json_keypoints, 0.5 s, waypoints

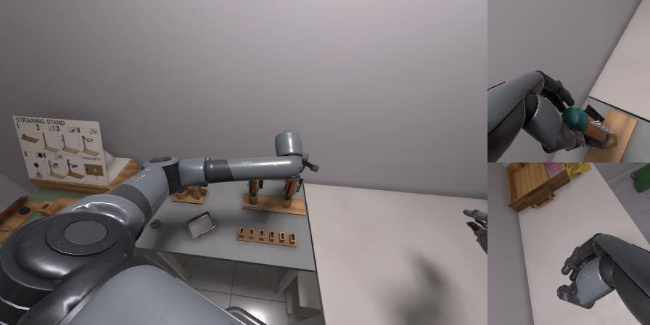R 576 -395 341, 79 31 -54, -8 -81 -58, 17, tips 17 30 124, 25 64 124, 6 63 124, -13 40 66. L 625 58 243, -1 -1 -100, -98 19 1, 44, tips 17 -17 123, 26 -77 125, 6 -77 125, -13 -40 67. Base. Camera 123 37 756, 64 32 -70, 44 -90 0
{"right": {"points": [481.3, -432.0, 405.7, 577.3, -380.2, 352.3, 574.2, -410.3, 330.6], "thumb": [16.6, 29.8, 123.8], "index": [25.0, 63.9, 124.3], "middle": [5.6, 63.2, 124.4], "ring": [-13.1, 40.1, 66.4]}, "left": {"points": [626.7, 59.5, 362.9, 593.8, 64.3, 243.2, 656.4, 52.4, 242.5], "thumb": [16.6, -16.7, 123.5], "index": [26.3, -76.7, 124.6], "middle": [5.6, -77.0, 124.6], "ring": [-13.1, -39.9, 66.5]}, "base": [0.0, 0.0, 0.000]}

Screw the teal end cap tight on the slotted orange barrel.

{"right": {"points": [481.8, -433.8, 405.0, 577.2, -381.4, 351.3, 574.5, -411.1, 330.0], "thumb": [17.3, 30.1, 123.8], "index": [24.9, 63.9, 124.3], "middle": [5.6, 62.2, 124.4], "ring": [-13.2, 39.9, 66.1]}, "left": {"points": [626.8, 56.7, 363.5, 608.1, 38.7, 243.6, 645.1, 74.7, 243.5], "thumb": [16.6, -22.8, 123.5], "index": [26.0, -69.3, 124.5], "middle": [5.6, -69.6, 124.6], "ring": [-13.2, -39.9, 66.6]}}
